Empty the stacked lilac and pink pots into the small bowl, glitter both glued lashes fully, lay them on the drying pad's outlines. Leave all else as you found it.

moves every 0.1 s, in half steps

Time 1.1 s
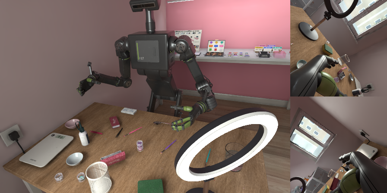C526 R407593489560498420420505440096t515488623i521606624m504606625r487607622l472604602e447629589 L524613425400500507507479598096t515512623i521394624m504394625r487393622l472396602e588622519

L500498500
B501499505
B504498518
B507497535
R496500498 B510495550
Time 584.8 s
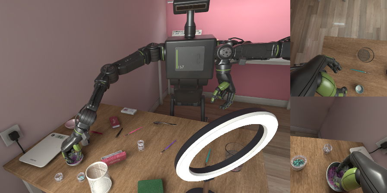C526 R403647398501600497406500467001t515535623i516560625m507544568r490541560l478540554e445572478 L573597417444577468423438487046t515484624i524423625m506422625r490460566l479461559e652546431

R500496506500510500500e506494491
hold
R501496503499504502500
R504496502500500500500
hold
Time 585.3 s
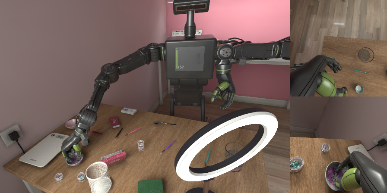C526 R403647399501600497404500472001t515535623i516560625m507544568r490541560l478540554e445571477 L573597417444577468423438487046t515484624i524423625m506422625r490460566l479461559e652546431

R504496500500496500500
R505498498500494500500
R505498498500492500500
R505496498500492500500
R504496500499494502500
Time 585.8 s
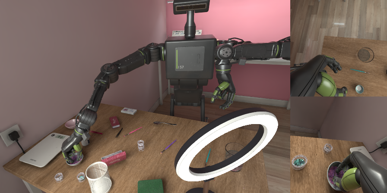C526 R403647398501600497406500467001t515535623i516560625m507544568r490541560l478540554e445571478 L573597417444577468423438487046t515484624i524423625m506422625r490460566l479461559e652546431

R505496498499494502500
R504496500500496500500
hold
hold
hold
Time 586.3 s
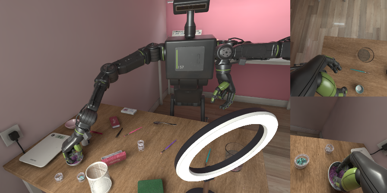C526 R404647398501600497407500464001t515535623i516560625m507544568r490541560l478540554e444571478 L573597417444577468423438487046t515484624i524423625m506422625r490460566l479461559e652546431

hold
R502498501498500499500
hold
R500498500496500498500
R501496498
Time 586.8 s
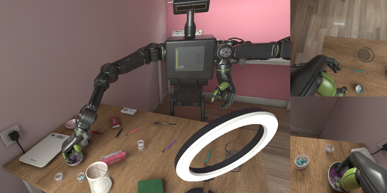C526 R404647397502600495407500464001t515535623i516560625m507544568r490541560l478540554e444572478 L573597417444577468423438487046t515484624i524423625m506422625r490460566l479461559e652546431

R501496498496502498500
hold
R502498501498500499500
hold
hold
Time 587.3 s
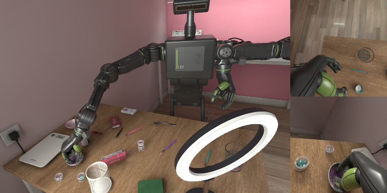C526 R403647397503600493406500465001t515535623i516560625m507544568r490541560l478540554e444572479 L573597417444577468423438487046t515484624i524423625m506422625r490460566l479461559e652546431

hold
hold
hold
R502494501
R501492503
R501492503
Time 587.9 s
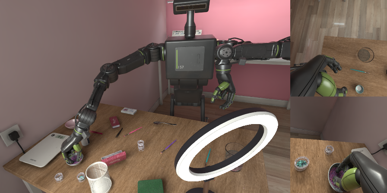C526 R403647397503600494406500465001t515535623i516560625m507544568r490541560l478540554e444572479 L573597417444577469423438487046t515484624i524423625m506422625r490460566l479461559e652546431

R501492503
R503490503499500502500
R502488505497500503500
R500486504496500505500
R500486504496502505500
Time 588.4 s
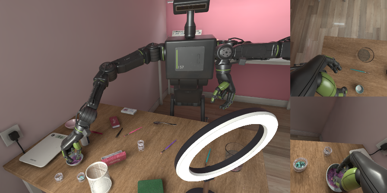C526 R403645397500600491406497465001t515535623i516560625m507544568r490541560l478540554e442570481 L573597417444577468423438487046t515484624i524423625m506422625r490460566l479461559e652546431

R502486505495502507500
R502484505494500510500
R502484505490500513500
R504486506490500515500
R504490506488500519500
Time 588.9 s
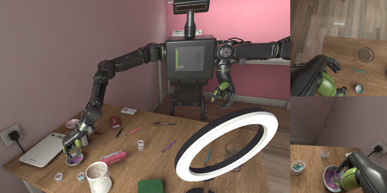C526 R403641398488598484407483466001t515535623i516560625m507544568r490541560l478540554e440569485 L573597417444577468423438487046t515484624i524423625m506422625r490460566l479461559e652546431

R505492504487500521500
R505494504486500523500
R505494504486498524500
R507494505487498527500e501508503
R507494505485498526500e503510499
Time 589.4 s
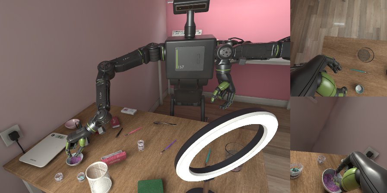C526 R403640398467590472414458469001t515535623i516560625m507544568r490541560l478540554e438570487 L573597417444577468423438487046t515484624i524423625m506422625r490460566l479461559e652546431

R506494502485498526500e505514493
R505496504485500526500
R507496505485498526500
R505494504486498524500
R503496503492500514500
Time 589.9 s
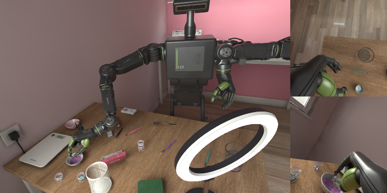C526 R403639399449576461426437475001t515535623i516560625m507544568r490541560l478540554e440575487 L573597417444577468423438487046t515484624i524423625m506422625r490460566l479461559e652547431

hold
hold
hold
hold
hold
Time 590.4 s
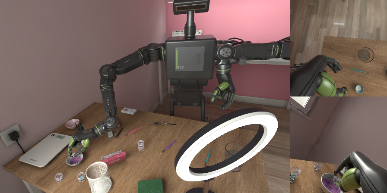C526 R403639399447575460427436475001t515535623i516560625m507544568r490541560l478540554e440575486 L573597417444577468423438487046t515484624i524423625m506422625r490460566l479461559e652547431

hold
R502496501
R500492500506502490500
R498488499515504478500
R498486499519504475500
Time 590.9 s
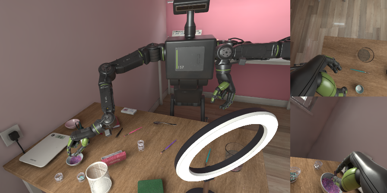C526 R403638399455583467421446472001t515535623i516560625m507544568r490541560l478540554e439573487 L573597417444577468423438487046t515484624i524423625m506422625r490460566l479461559e652547431

R498488499519504475500
R498488499517506474500
R498488499518506473500
R498488499519504473500
R499488497519504475500
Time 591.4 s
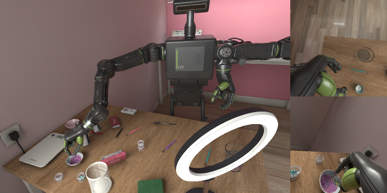C526 R403636399476596484409472469001t515535623i516560625m507544568r490541560l478540554e439568486 L573597417444577468423438487046t515484624i524423625m506422625r490460566l479461559e652547431

R498488499517506474500e511484479
R496488498517506474500e514486476
R497488497519504475500e519494469
R501490498516504476500e520498467
R502492501510502485500
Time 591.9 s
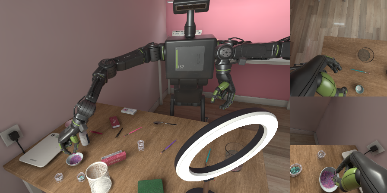C526 R403634398499600499404499471001t515535623i516560625m507544568r490541560l478540554e443565479 L573597417444577468423438487046t515484624i524423625m506422625r490460566l479461559e652546431

hold
hold
hold
hold
hold
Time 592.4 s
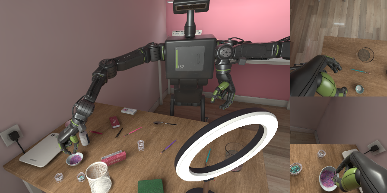C526 R403635398500600500404500471001t515535623i516560625m507544568r490541560l478540554e443565478 L573597417444577468423438487046t515484624i524423625m506422625r490460566l479461559e652546431

R502498501
R502506501494504498500
R503514503490508498500
R502518505490508498500
R501518503490508498500
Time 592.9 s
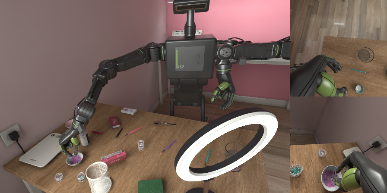C526 R403638398501600495403500475001t515535623i516560625m507544568r490541560l478540554e443567480 L573597417444577468423438487046t515484624i524423625m506422625r490460566l479461559e652546431

R501520503490508498500
R502518501490506498500
R502516501492506499500
R503514503494504498500
R504510502496502498500
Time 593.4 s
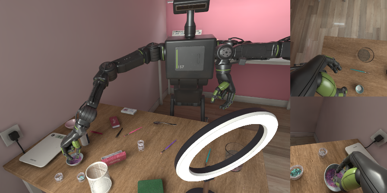C526 R403644398503599487402500481001t515535623i516560625m507544568r490541560l478540554e443570481 L573597417444577468423438487046t515484624i524423625m506422625r490460566l479461559e652546431

R502508501
R502508501
R504508502
hold
R501498503
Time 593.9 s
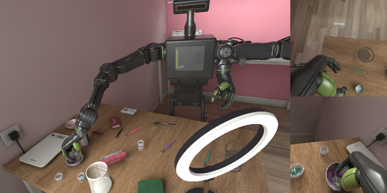C526 R403646398503599486402500481001t515535623i516560625m507544568r490541560l478540554e443571480 L573597417444577468423438487046t515484624i524423625m506422625r490460566l479461559e652546431

hold
hold
hold
hold
R502498501
